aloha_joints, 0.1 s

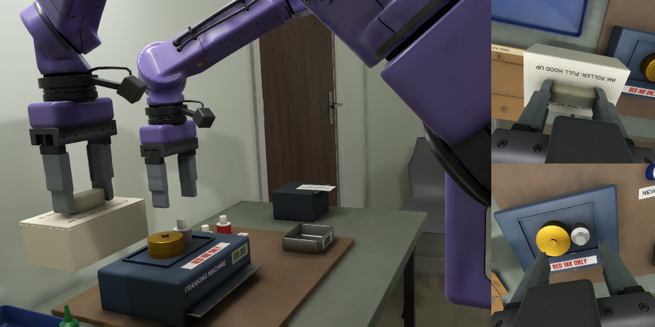R joints 133 -13 15 68 19 -76 42, 588 -67 971, -1 0 -100, 0 -100 0, 67. L joints 141 12 29 83 -5 -80 53, 559 151 1023, 0 -1 -100, 3 -100 1, 55. Torso joints 712. Base. Camera 77 563 1154, 50 -85 -17, -87 -49 -7
[2.462, 0.206, 0.503, 1.447, -0.096, -1.399, 0.924, 0.58, 2.327, -0.221, 0.258, 1.184, 0.334, -1.332, 0.727, 0.71, 0.712, 0.000, 0.000, 0.000]

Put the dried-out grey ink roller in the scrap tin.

[2.463, 0.208, 0.502, 1.448, -0.097, -1.399, 0.923, 0.48, 2.309, -0.222, 0.266, 1.172, 0.314, -1.318, 0.734, 0.71, 0.712, 0.000, 0.000, 0.000]
